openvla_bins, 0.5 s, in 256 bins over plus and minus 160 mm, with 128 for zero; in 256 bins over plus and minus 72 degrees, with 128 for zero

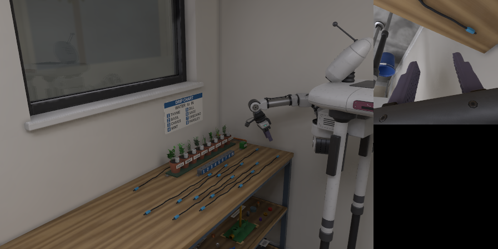R 494 78 1873, 45 84 30, -9 -29 95, 49. Base. Camera 1660, -3 -96 -28

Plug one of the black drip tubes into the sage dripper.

73 181 126 135 86 94 65 128 128 128
